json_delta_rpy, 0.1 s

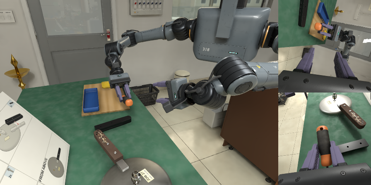R 535 -288 117, 42 69 -59, 85 -52 0, 31. L 557 -101 210, -30 -89 -35, -11 -33 94, 52. Base. Camera 1065 165 499, -73 -51 -45, -57 82 0

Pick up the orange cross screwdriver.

{"right": {"position": {"x": -3.7, "y": 18.7, "z": 13.2}, "rotation": {"roll": 1.9, "pitch": -1.1, "yaw": 3.3}, "grip": 0.00}}
